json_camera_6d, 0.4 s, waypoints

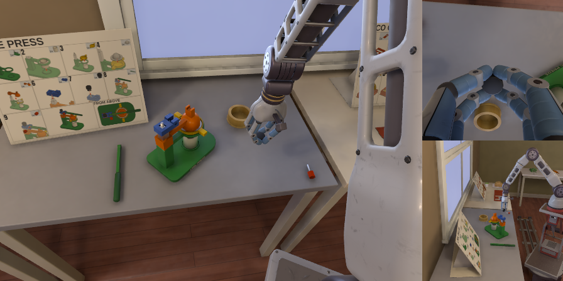R 148 -14 778, -6 64 76, -97 15 -21, 0, tips 19 -7 146, 18 9 146, -18 10 146, -18 -10 146. Base. Camera 1565, 6 -64 -76
{"arm": {"position": [0.148, -0.014, 0.778], "rotation": [0.250, 0.751, -0.611, -0.966, 0.153, -0.208], "gripper": 0.000, "thumb": [0.019, -0.007, 0.146], "index": [0.018, 0.009, 0.146], "middle": [-0.018, 0.010, 0.146], "ring": [-0.018, -0.010, 0.146]}, "base": [0.000, 0.000, 0.000]}

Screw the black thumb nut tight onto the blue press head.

{"arm": {"position": [0.052, -0.041, 0.732], "rotation": [0.710, 0.566, -0.419, -0.701, 0.514, -0.494], "gripper": 0.000, "thumb": [0.019, 0.000, 0.143], "index": [0.018, -0.001, 0.141], "middle": [-0.018, 0.000, 0.142], "ring": [-0.018, 0.000, 0.142]}, "base": [0.000, 0.000, 0.000]}
